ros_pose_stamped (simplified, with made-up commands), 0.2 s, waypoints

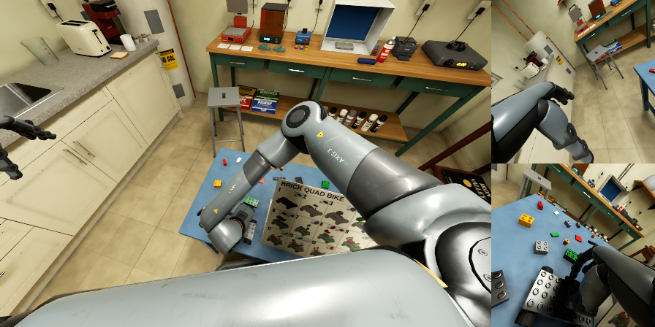R 320 -16 51, 1 0 -100, 81 -59 1, 3, tips 17 31 108, 25 57 109, 6 45 64, -14 42 57. L 434 471 413, 1 0 -100, -100 0 -1, 96, tips 17 13 122, 29 -106 123, 6 -107 125, -18 -107 121. Base. Head -7 55. Camera 123 -9 719, 57 -7 -82, -13 -99 0
right_pose: {position: {x: 0.3196, y: -0.0157, z: 0.0508}, orientation: {x: 0.891, y: 0.453, z: 0.005, w: 0.001}}
right_gripper: {position: 0.0033}
right_thumb: {thumb_x: 0.0166, thumb_y: 0.0311, thumb_z: 0.1075}
right_index: {index_x: 0.0248, index_y: 0.0567, index_z: 0.1089}
right_middle: {middle_x: 0.0056, middle_y: 0.0450, middle_z: 0.0637}
right_ring: {ring_x: -0.0135, ring_y: 0.0424, ring_z: 0.0568}
left_pose: {position: {x: 0.4340, y: 0.4711, z: 0.4129}, orientation: {x: -0.706, y: 0.708, z: -0.003, w: 0.003}}
left_gripper: {position: 0.0960}
left_thumb: {thumb_x: 0.0169, thumb_y: 0.0127, thumb_z: 0.1220}
left_index: {index_x: 0.0291, index_y: -0.1060, index_z: 0.1235}
left_middle: {middle_x: 0.0056, middle_y: -0.1069, middle_z: 0.1246}
left_ring: {ring_x: -0.0180, ring_y: -0.1070, ring_z: 0.1210}
base: {forward: 0.0000, left: 0.0000, turn_left: 0.000}
head: {pan: -0.127, tilt: 0.953}

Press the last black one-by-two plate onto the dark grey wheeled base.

right_pose: {position: {x: 0.3195, y: -0.0154, z: 0.0464}, orientation: {x: 0.892, y: 0.452, z: 0.005, w: 0.001}}
right_gripper: {position: 0.0000}
right_thumb: {thumb_x: 0.0194, thumb_y: 0.0411, thumb_z: 0.1034}
right_index: {index_x: 0.0239, index_y: 0.0474, index_z: 0.1035}
right_middle: {middle_x: 0.0056, middle_y: 0.0445, middle_z: 0.0637}
right_ring: {ring_x: -0.0133, ring_y: 0.0421, ring_z: 0.0570}
left_pose: {position: {x: 0.4337, y: 0.4714, z: 0.4129}, orientation: {x: -0.706, y: 0.708, z: -0.003, w: 0.003}}
